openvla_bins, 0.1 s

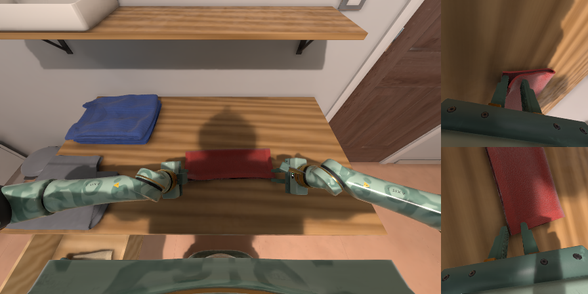R 205 107 598, -38 15 91, 7 -98 19, 24. L -133 108 600, 22 6 97, -8 -99 8, 24. Base. Head 0 54. Camera 1337, 0 -58 -81

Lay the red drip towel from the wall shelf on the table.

129 126 122 123 130 127 67 127 126 120 124 127 129 67 128 128 128 128 128
